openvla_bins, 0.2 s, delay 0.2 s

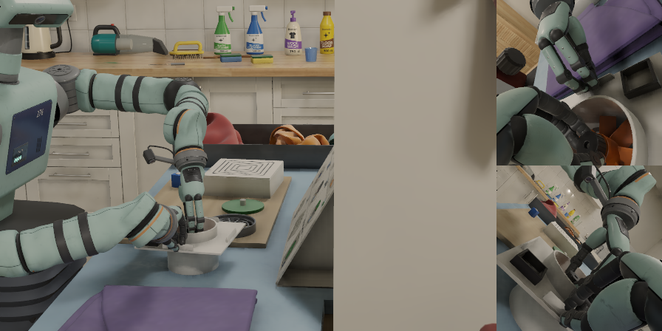R -133 145 1529, 16 71 68, 24 -70 67, 0, tips 13 33 104, 18 45 106, 4 46 105. L -109 118 1606, 3 97 25, -26 -24 94, 17, tips 16 -25 104, 17 -56 105, 3 -52 104. Base. Camera 1400, -2 -97 -25

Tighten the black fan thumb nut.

128 128 128 128 128 128 0 128 128 128 128 128 128 128 128 128 128 128 128 128 128 128 6 127 128 128 128 128 128 128 128 128 128 128 128
